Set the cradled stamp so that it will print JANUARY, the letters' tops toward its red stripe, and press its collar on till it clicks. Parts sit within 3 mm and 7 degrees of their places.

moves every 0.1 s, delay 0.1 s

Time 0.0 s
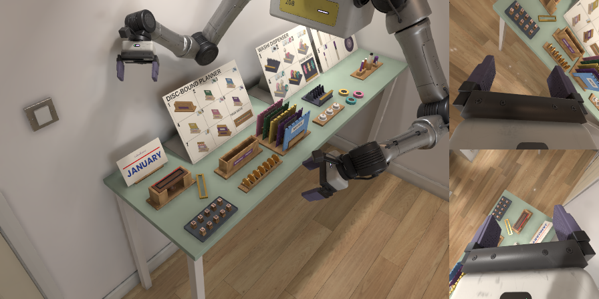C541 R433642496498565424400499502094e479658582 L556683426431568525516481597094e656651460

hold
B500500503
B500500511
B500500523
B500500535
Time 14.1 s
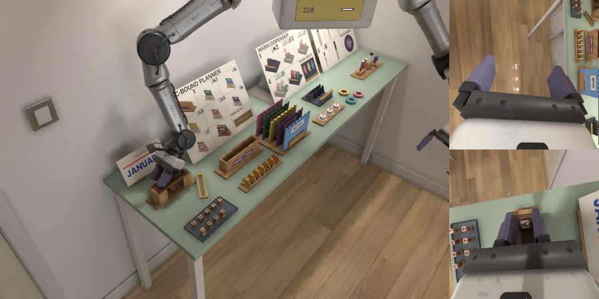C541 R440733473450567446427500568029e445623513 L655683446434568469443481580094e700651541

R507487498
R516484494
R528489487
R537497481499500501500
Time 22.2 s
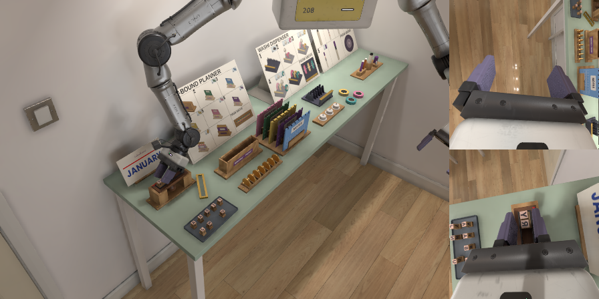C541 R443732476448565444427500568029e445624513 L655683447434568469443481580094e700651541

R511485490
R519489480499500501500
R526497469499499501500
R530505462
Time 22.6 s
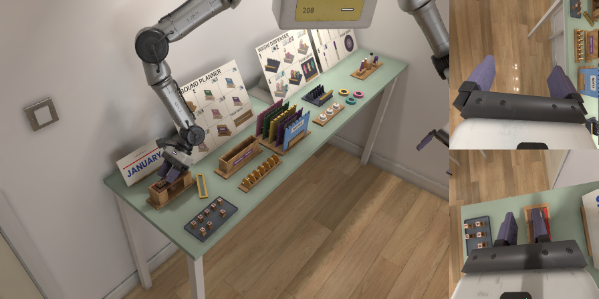C541 R449726470448564444427500568029e444621512 L654683447434568469443481580094e700651541

R530508459499499501500
R530510461498499501500
R529514462498498501500e528519475
R526518465
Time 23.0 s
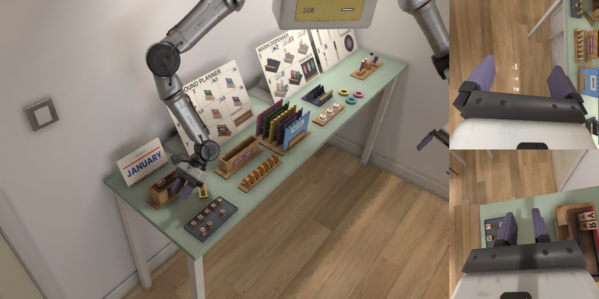C541 R462730453448563442425500567029e453629503 L655683447434568469443481580094e700651541

R522520471
R516518480
R511514487
R506509492
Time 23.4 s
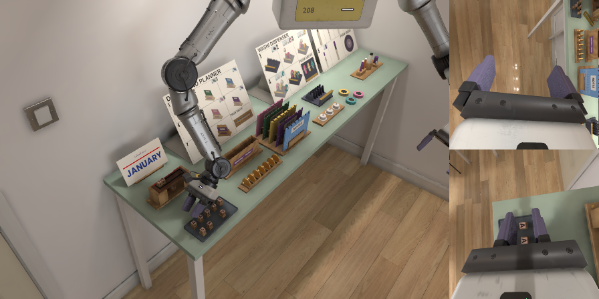C541 R471738441448562441425500566029e465637495 L655683446434569469443481580094e700651541

R503505497
hold
R500500500
hold
R500502500
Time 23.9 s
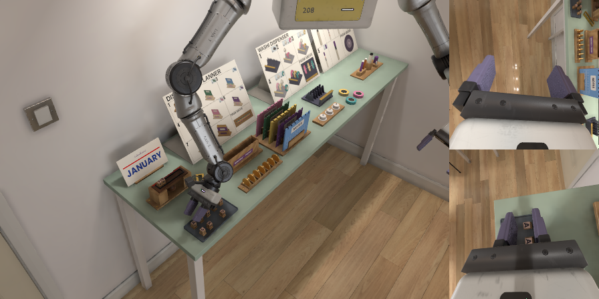C541 R472740440448562441425500566029e468639494 L655683446434568469443481580094e700651541

R500507500
R500512500
R500514500
R500514500500499500500
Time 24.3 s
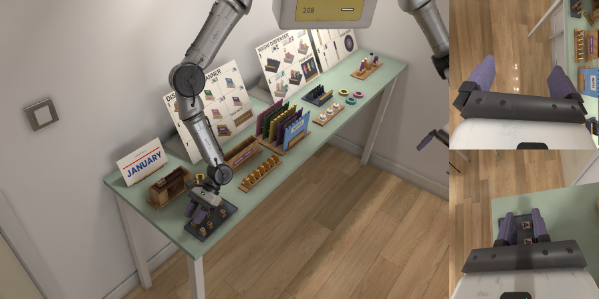C541 R472744440448562441425500566029e471642494 L655683447434568469443481580094e700651541

R500511500
R500507500
hold
hold
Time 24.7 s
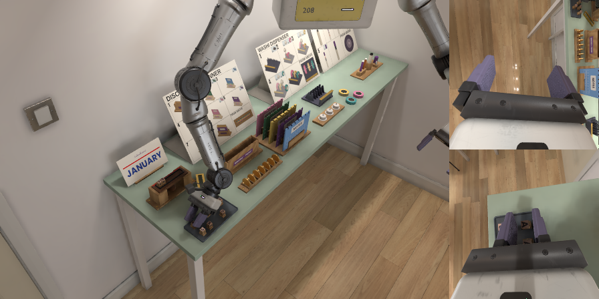C541 R472748440449562440424500565029e475645495 L655683446434568469443481580094e700651541

R500500500500500500471
hold
hold
hold
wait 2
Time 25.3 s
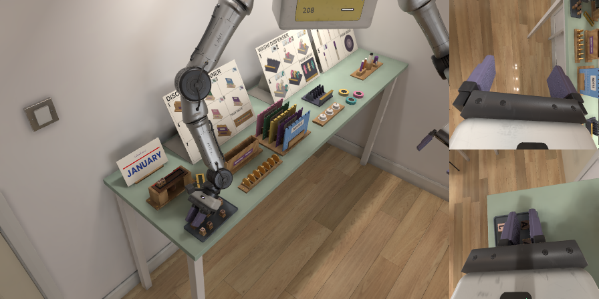C541 R472748440449562440424500565015e475645495 L655683446434568469443481580094e700651541

hold
hold
R500499500
R500494500
R500487500
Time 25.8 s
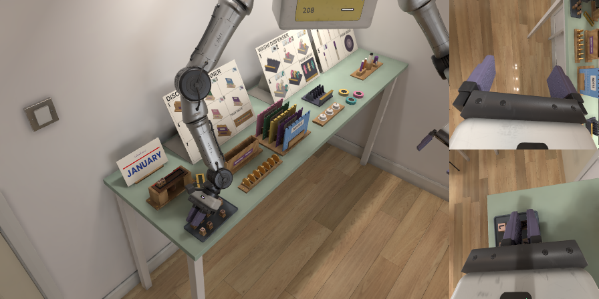C541 R472748440449562440424500565013e475645495 L655683447434568469443481580094e700651541

R497478503
R495471508
R488469519500501500500e468474506
R483471529
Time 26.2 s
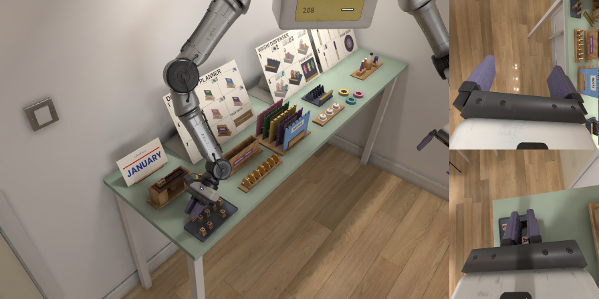C541 R470737442449562441424500565013e466638496 L655683446434568469443481580094e700651541

R478477537500501500500
R476484542500502501500
R475487543
R475489543500501500500
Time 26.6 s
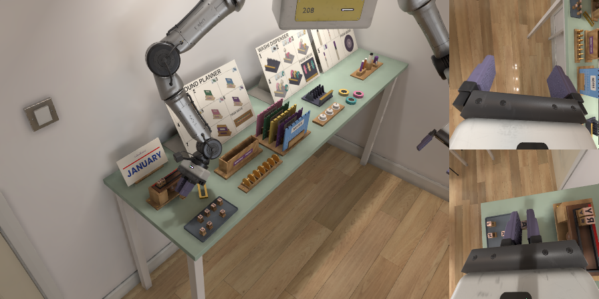C541 R461728458447562442426500567013e453628503 L655683446434568469443481580094e700651541

R474491542
R475494540500501500500e485486519
R479501531e492493512
R483509519
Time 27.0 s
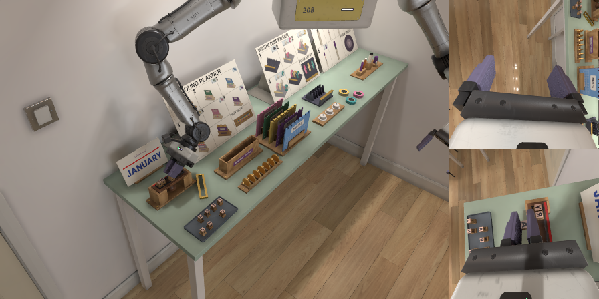C541 R450724476447562443427500568013e444622513 L655683447434568469443481580094e700651541

R489512509
R495509502
R499505499
hold
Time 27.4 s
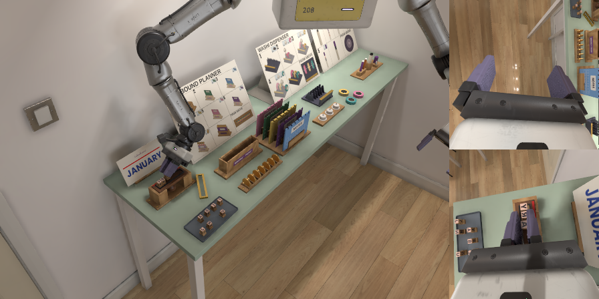C541 R446729479447562442427500568013e444623515 L655683446434568469443481580094e700651541

hold
hold
R500500499
R499502499
R498503498
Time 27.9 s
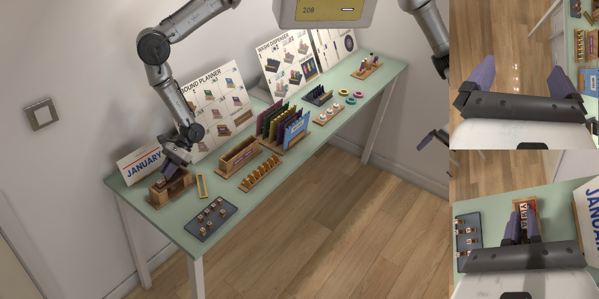C541 R446729479446562443427500568013e444623514 L655683447434568469443481580094e700651541

R499505498
R500505499
R500505500
R499505500
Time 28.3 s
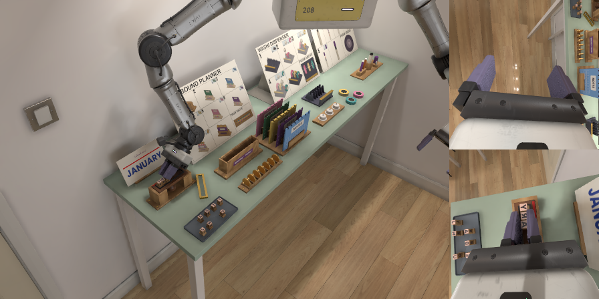C541 R446731478447562443427500568013e445625514 L655683446434568469443481580094e700651541

R499504500
hold
hold
R500500500
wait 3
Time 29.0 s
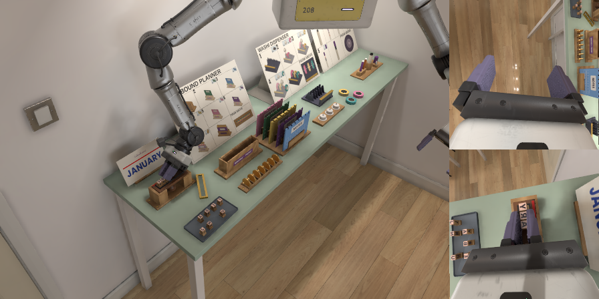C541 R445732478446562443427500568013e446626514 L655683446434568469443481580094e700651541

R500500500500500500516
hold
hold
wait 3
R500499500
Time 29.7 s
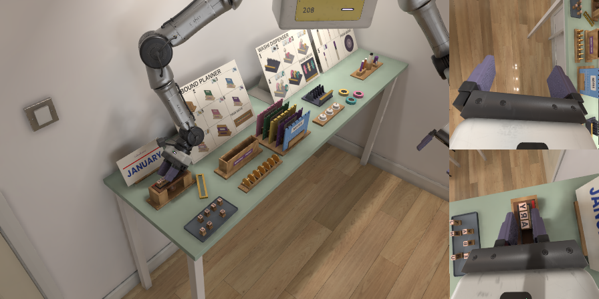C541 R445732478446562443427500568029e446626514 L655683446434568469443481580094e700651541

R502494501
R505489500
R513485496
R523486490
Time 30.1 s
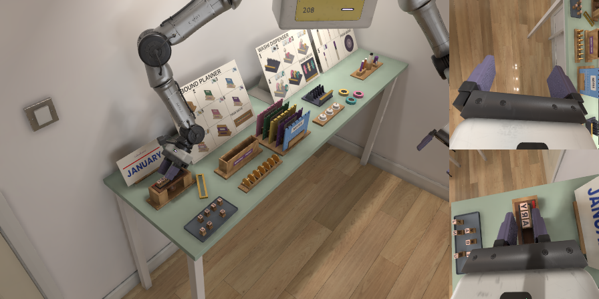C541 R446729479446562443427500568029e445624514 L655683447434568469443481580094e700651541

R533494483500499499500
R541502477501499499500
R544506475501499499500
R544507475501499499500e521516478
